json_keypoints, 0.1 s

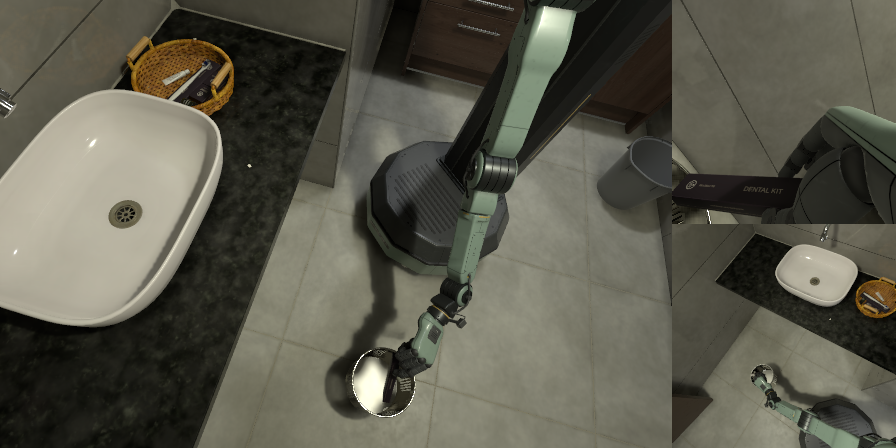R 568 442 401, 71 -3 -71, 57 62 54, 19, tips 20 30 148, 20 83 150, 8 54 76, -13 51 68. Camera 841 397 1485, -27 -34 -90, -87 49 8
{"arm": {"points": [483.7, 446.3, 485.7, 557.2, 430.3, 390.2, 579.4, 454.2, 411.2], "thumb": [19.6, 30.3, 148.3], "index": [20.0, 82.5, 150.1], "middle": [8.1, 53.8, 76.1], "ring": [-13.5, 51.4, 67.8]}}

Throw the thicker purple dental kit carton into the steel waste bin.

{"arm": {"points": [483.5, 446.4, 466.4, 561.6, 435.3, 375.1, 574.9, 449.6, 387.7], "thumb": [19.7, 37.9, 147.5], "index": [21.0, 75.0, 148.8], "middle": [8.2, 53.1, 76.7], "ring": [-13.4, 51.0, 68.0]}}
